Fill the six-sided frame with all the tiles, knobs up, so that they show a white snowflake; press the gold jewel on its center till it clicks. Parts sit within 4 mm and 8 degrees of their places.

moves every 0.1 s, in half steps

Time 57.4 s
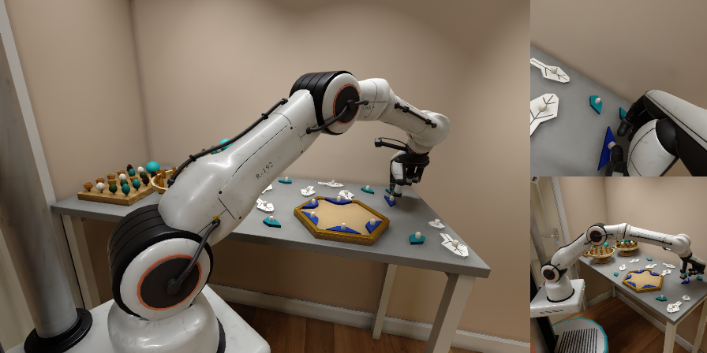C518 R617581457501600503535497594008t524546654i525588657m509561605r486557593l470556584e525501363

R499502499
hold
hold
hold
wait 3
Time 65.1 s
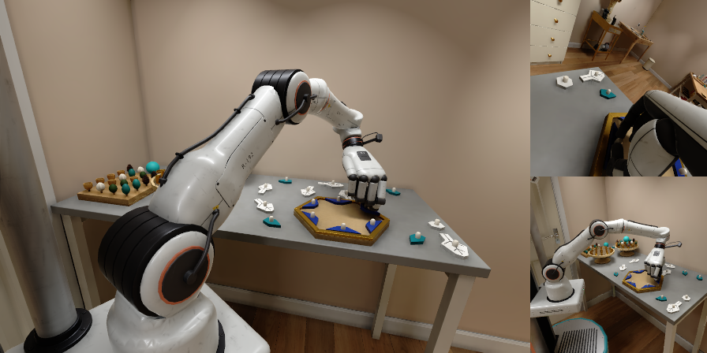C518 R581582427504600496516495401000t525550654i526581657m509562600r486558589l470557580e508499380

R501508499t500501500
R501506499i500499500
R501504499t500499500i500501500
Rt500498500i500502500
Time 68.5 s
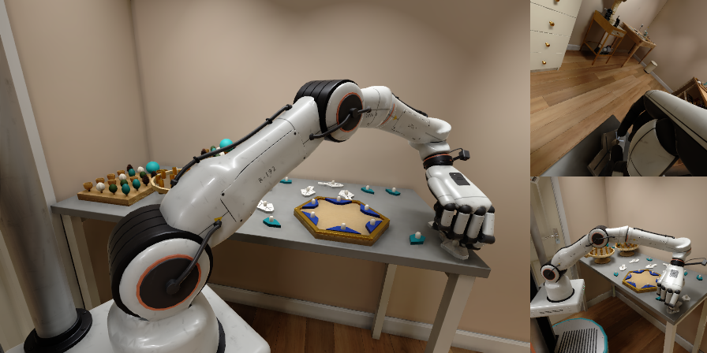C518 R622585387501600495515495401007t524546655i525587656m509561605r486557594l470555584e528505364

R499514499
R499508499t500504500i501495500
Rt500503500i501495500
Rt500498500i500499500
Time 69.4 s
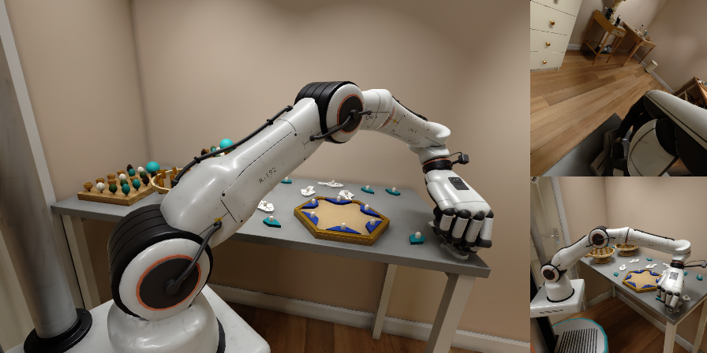C518 R623587387501600495515495401000t524551654i526582656m509562600r486557589l470556580e528505364

Rm500500497r499501497
R499492499r499501498
R499484499
R493468499
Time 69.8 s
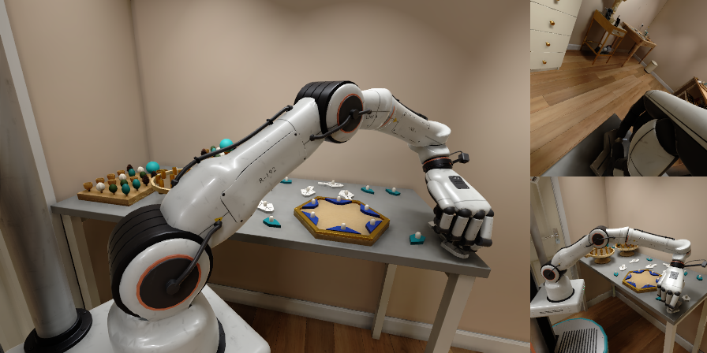C518 R623586387501600495515495401000t524551654i526582656m510562597r486558587l469557578e528505364

R483454498500498500500
R459450497500494500500
R433454494500490500500
R411462495500486500500
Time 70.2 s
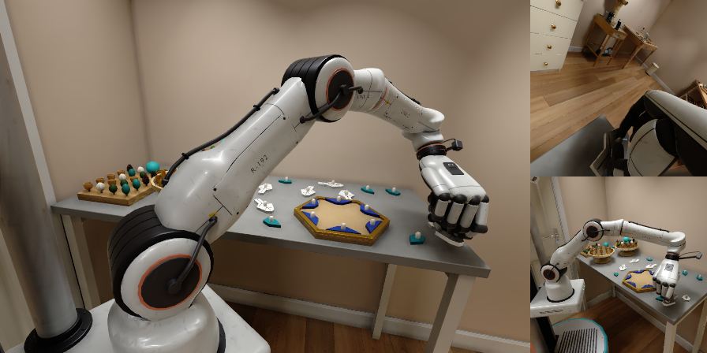C518 R614577386501600496519495402000t524551654i526582656m510562597r486558587l469557578e519493361

R400472498500484500500
R393482502499480501500
R393486508499478501500
R394492515499478501500
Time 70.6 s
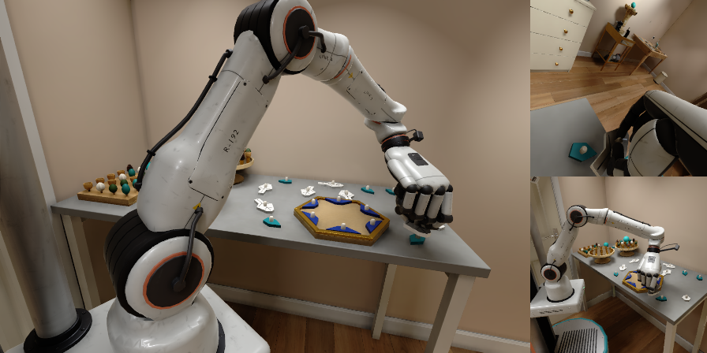C518 R592573387502600496534496406000t524551654i526582656m510562597r486558587l469557578e501477354

R396496522499476501500
R402500533500472503500
R411504547500468503500
R435514551500472503500
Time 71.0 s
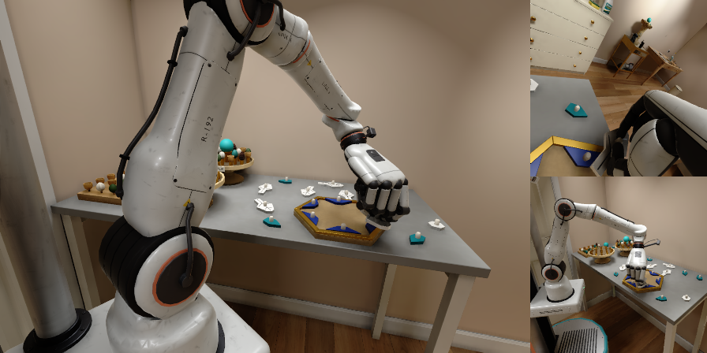C518 R571573394503600496553495415000t524551654i526582656m510562597r486558587l469557578e486470348

R456524549500478503500
R481526532500486503500
R493526513
R500516500
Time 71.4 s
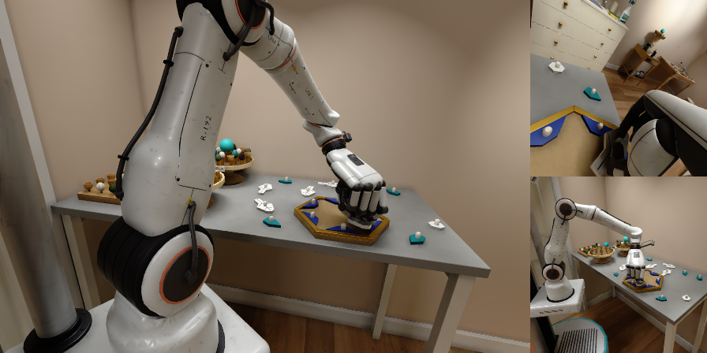C518 R565578402503600496562495422000t524551654i526582656m510562597r486558587l469557578e485470350

hold
R501498499
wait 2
R499498499
R499500499
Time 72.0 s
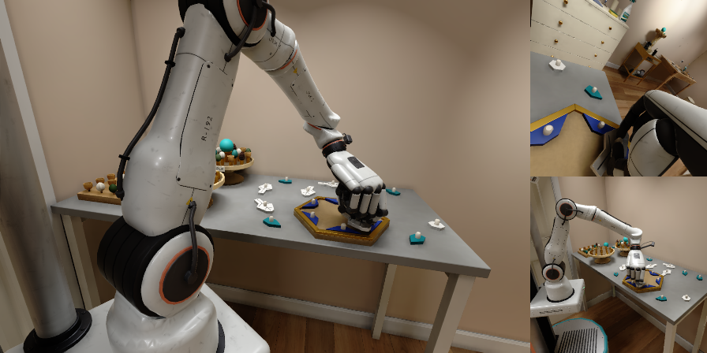C518 R565579402502600496562496422000t524551654i526582656m510562597r486558587l469557578e485470351

R500504500501502499500
R500508500501504499500
R499510499
R500512497
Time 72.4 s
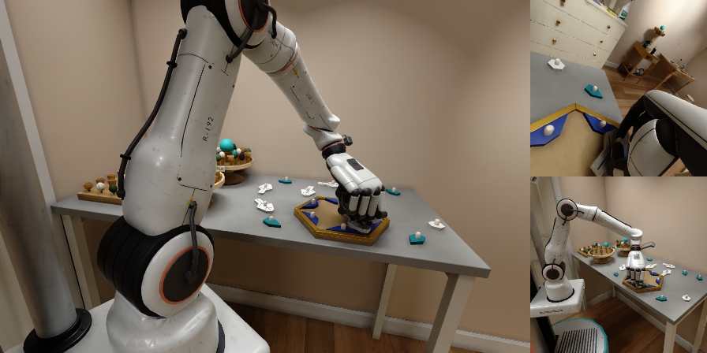C518 R565581402503600497561496421000t524551654i526582656m510562597r486558587l469557578e486471351

R500512494
R501510493t501501500
R501504496t500501500i500499500
R500502497t500499500i500501500
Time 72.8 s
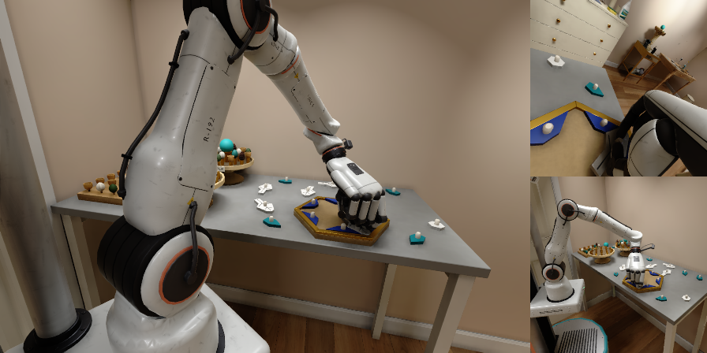C518 R565583401503600497561496421000t524551655i526582656m510562597r486558587l469557578e486471352

Rt500498500i500502500
Rt500497500i500503500
Rt500497500i500503500
Rt500497500i499503500
Rt500497500
Ri499502500
R500500497
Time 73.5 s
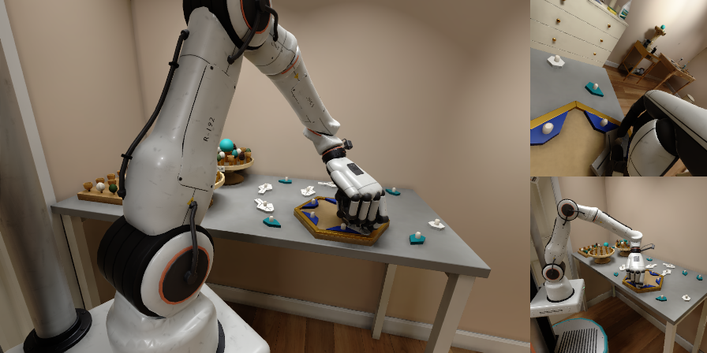C518 R565583401503600497561496421007t524546654i525587656m509562597r486558587l469557578e486471352

hold
hold
R500490497t500499501
R497480500
R485468507501498499500t500501500m500500503r500500502l500499502
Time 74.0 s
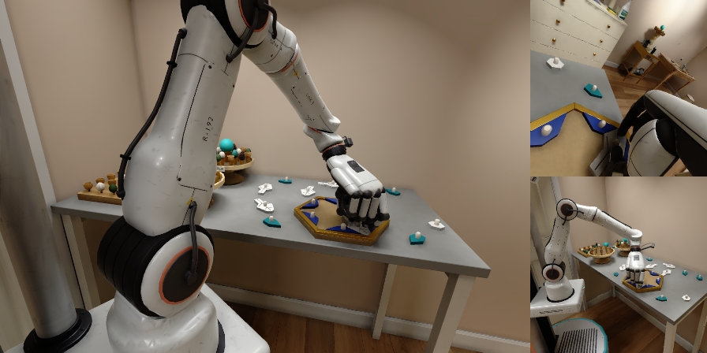C518 R565581401503600497561496421008t524545655i525587656m509562597r486558587l469557578e486471351

R466464518500496500500m500500505r500500503l500500502
R441470532500492500500t500501500m499500506l500500502
R422482544500488500500m499500503r500500503l501500502
R409490552499488501500m500500503r500500503l501500502
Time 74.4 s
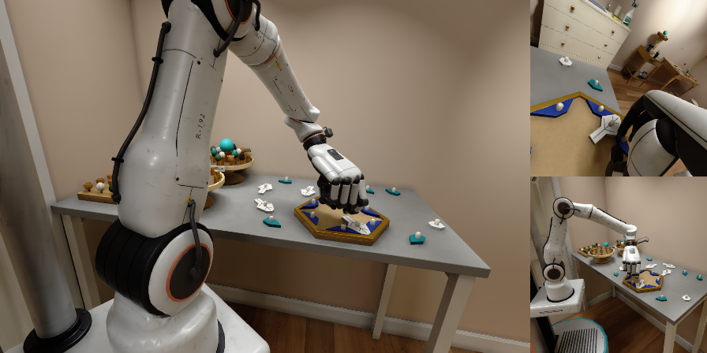C518 R551575409504600497566495425007t524546655i525588656m509561603r486558591l469556582e480469349

R404494554499488501500r500500503l501500502
R402498556500488503500m500501502l500500502
R402500553500486503500r500499502l500499502
R404500554500486503500
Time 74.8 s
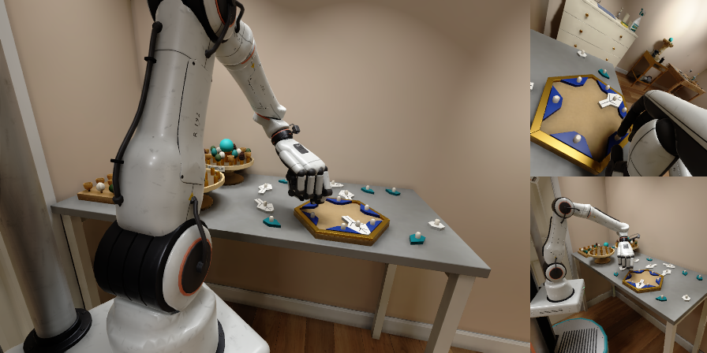C518 R530575421504600496573494432008t524546655i525588656m509562605r486557594l469556584e474469351

R401502555500488503500m500500501l501499501
R404506554501488501500
R408508553503486503500
R420514546502488504500
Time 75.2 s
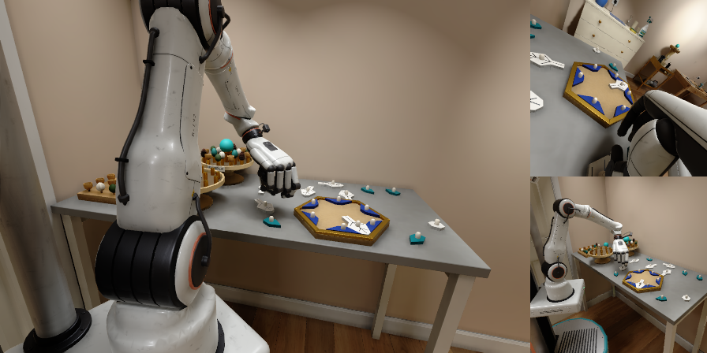C518 R509576433505600497579494439007t524546655i525588656m509561605r486557594l470555585e469470357

R436518535500492503500
R459524522500494503500
R480520512
R494512503
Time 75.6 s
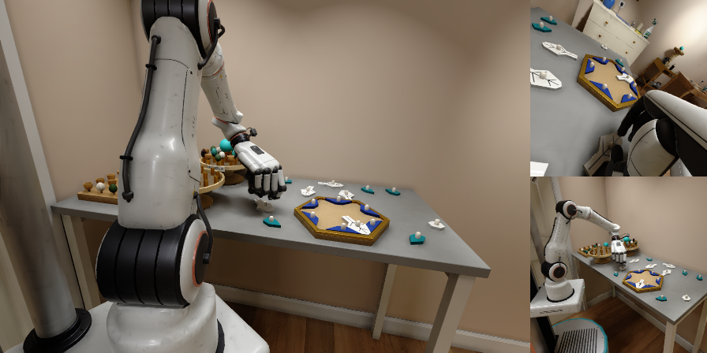C518 R501581438504600497581495442007t524546655i525588656m509561605r486557594l470555585e467473362

hold
hold
R500498497
R500500497
R500506497
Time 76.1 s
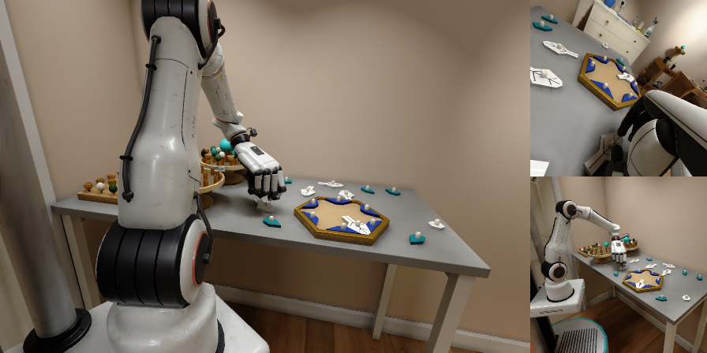C518 R501581438504600497581495442007t524546655i525588656m509561605r486557594l470555585e467473362

R501514499
R501520499
R501522499t500502500i500498500
R500520497t500505500i500496500
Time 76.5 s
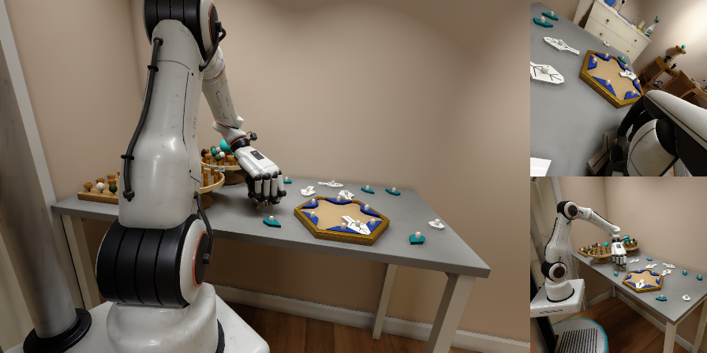C518 R501585438503600497581495442007t524547655i525588656m509561605r486557594l470555585e467474363

R500514497i500495500
Rt500503500i501495500
R500500497t500502500i501495500
Rt500503500i500500501
R501500499t500499499i500499499r500500499l500500499
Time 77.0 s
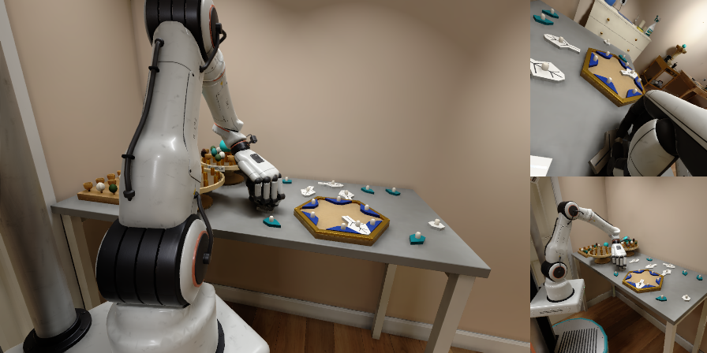C518 R501587438503600497581496442000t524551655i526583657m509562605r486557594l470555585e467474364

Rt500500499m500500496r500501496l500501497
Rt500501499i500497499r500500496l501501496
Rm500500495r500500496l501501496
Rm500500496r500501496l501501497
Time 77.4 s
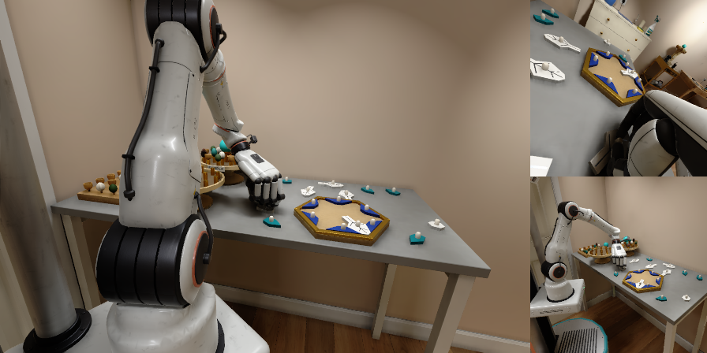C518 R502587438503600497581495442000t524551654i526582656m509562600r486557589l470556580e467474364

R500498497m500500496
R500490497r500501498l500500499
R500476497
R508458497500498500500
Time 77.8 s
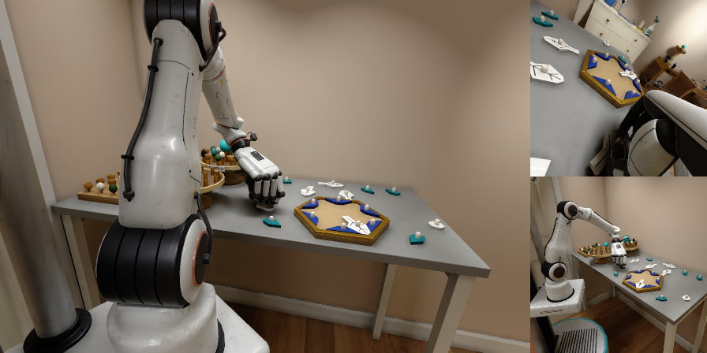C518 R502584438503600497581496442000t524550654i526581656m509562597r486558587l469557579e467473363

R521446492500494500500
R549448483500484500500
R576454476500476500500
R594470471500472500500
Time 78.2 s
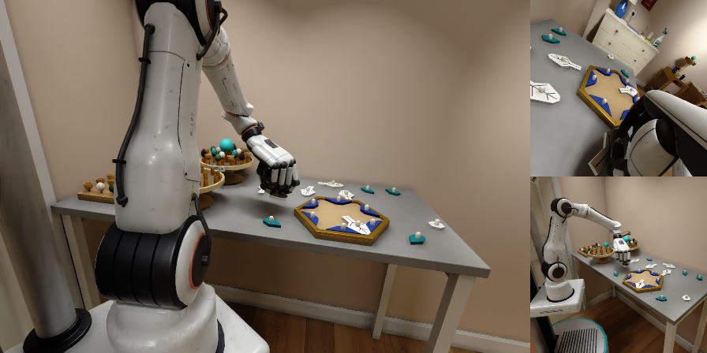C518 R514574434503600497588496453000t524550654i526581656m509562597r486558587l469557579e469469354

R604480469501468499500
R605492468501466499500
R607496467501468499500
R607498467503468497500
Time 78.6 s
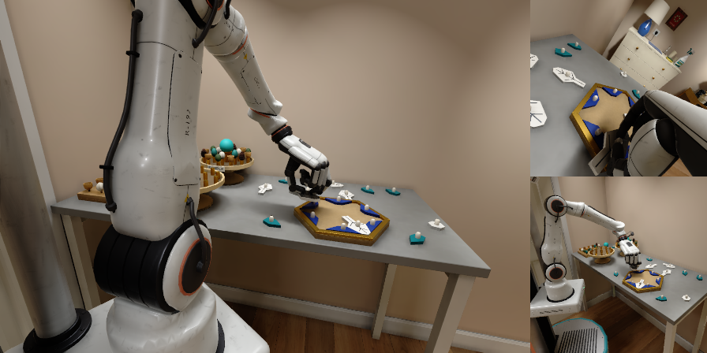C518 R537572428503600498597497477000t524550654i526581656m509562597r486558587l469557579e472466343

R607498467501466496500
R607498467501466496500
R608500468503468497500
R608502468503468497500
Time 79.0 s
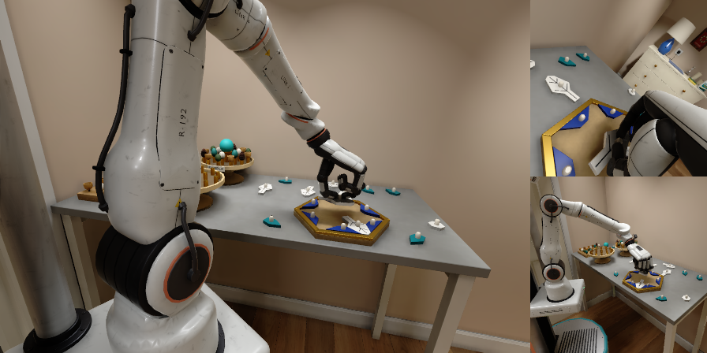C518 R560573421503600499600497502000t524550654i526581656m509562597r486558587l469557579e474465337

R604508469501468496500
R590516473501472496500
R569522477503480497500
R541524486503488497500
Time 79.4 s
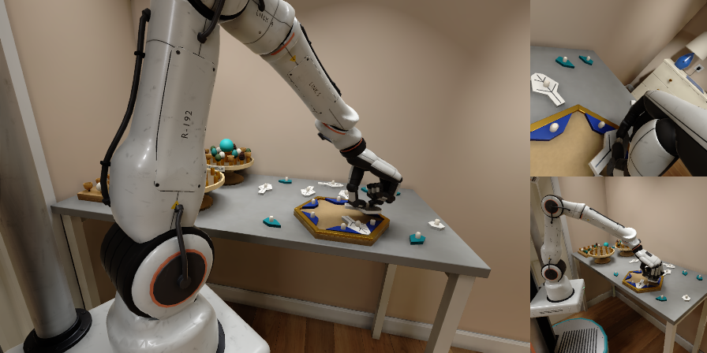C518 R578577416503600500598497521000t524550654i526581656m509562597r486558587l469557579e480466338

R514524494
R500516500
hold
hold
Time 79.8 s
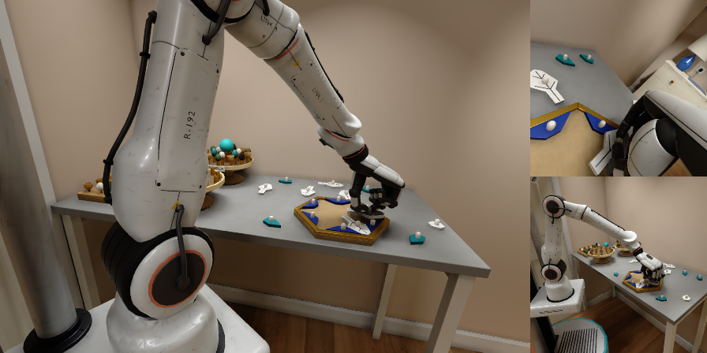C518 R579579416504600501598496521000t524550654i526581656m509562597r486558587l469557579e481466339

hold
R499500499501504499500
R499504499
R499508499501502499500
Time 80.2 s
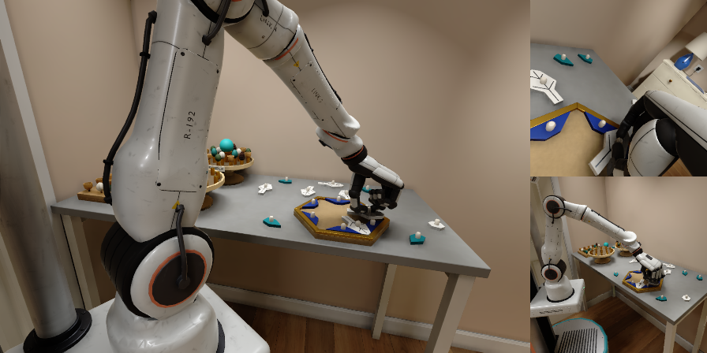C518 R579580416505600501598495520000t524550654i526581656m509562597r486558587l469557579e481466339

R500512500
R501512499
R503510497500498500500
R503506497t500501500i500499500
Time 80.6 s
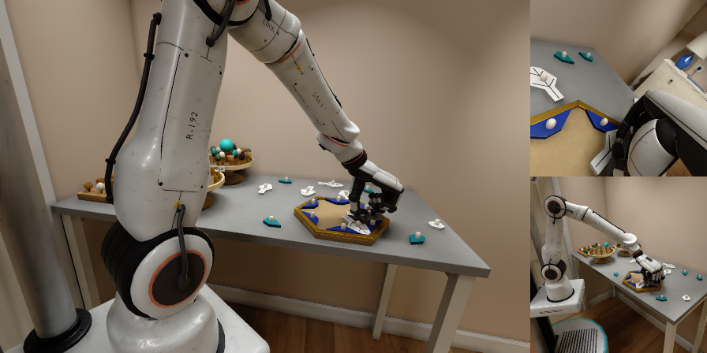C518 R579583416505600501598495520000t524550654i526581656m509562597r486558587l469557579e482467340

R501504499500498500500t500499500i500501500
Rt500498500
Rt500498500i500502500
Rt500497500i499503500
Rt500497500i499503500
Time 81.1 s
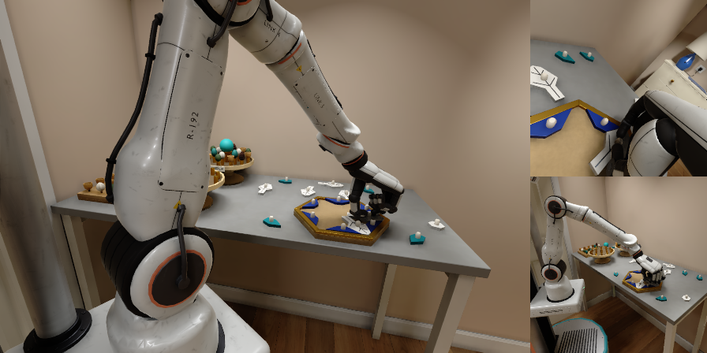C518 R579583416505600501598495521003t524548654i525584656m509562597r486558587l469557579e483467340

Rt500497500
R500494497t500497500i500501500
R500486497
R499474504t500500501i500501500m500500503r500500502l500500502
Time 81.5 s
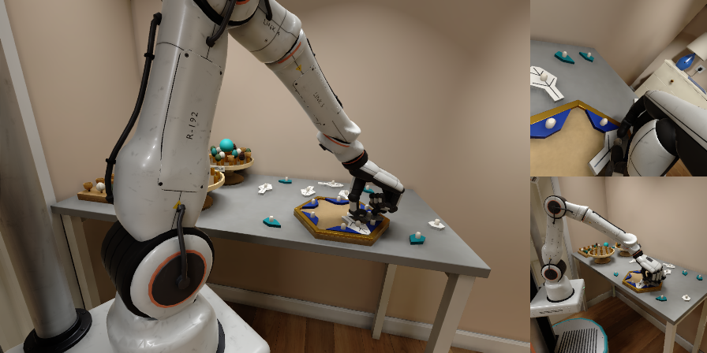C518 R579582416505600501598495521008t524545654i525586656m509562597r486558587l469557579e482467339

R499464516500496500500r500500503
R499464541500492500500i500501500m500500503l500500502
R500476566500488500500m500500503r500500503l500500502
R499486588500486500500m500500503r500500503l500500502
